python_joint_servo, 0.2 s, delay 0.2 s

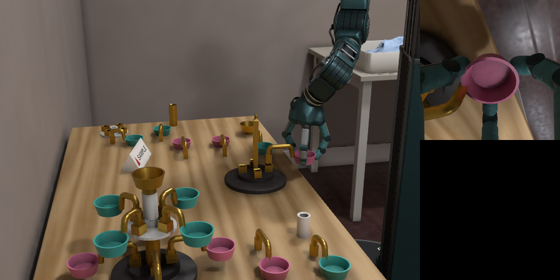R joints -78 25 56 -38 -97 -67, 236 379 68, 3 0 -100, -82 57 -2, 48, tips 0 -32 152, 28 16 151, -28 16 152. Torso joints 812. Base. Camera 266 1739 598, 15 -93 -34, -99 -15 -2
arm.servo_j([-1.355, 0.435, 0.985, -0.666, -1.696, -1.161])
arm.gripper.move(0.048)
arm.move_thumb(0.000, -0.032, 0.152)
arm.move_index(0.028, 0.016, 0.151)
arm.move_middle(-0.028, 0.016, 0.152)
torso.move(0.812)
base.move(0.000, 0.000, 0.000)

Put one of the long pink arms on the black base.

arm.servo_j([-1.356, 0.452, 0.905, -0.662, -1.646, -1.121])
arm.gripper.move(0.033)
arm.move_thumb(0.000, -0.019, 0.147)
arm.move_index(0.011, 0.007, 0.145)
arm.move_middle(-0.010, 0.006, 0.145)
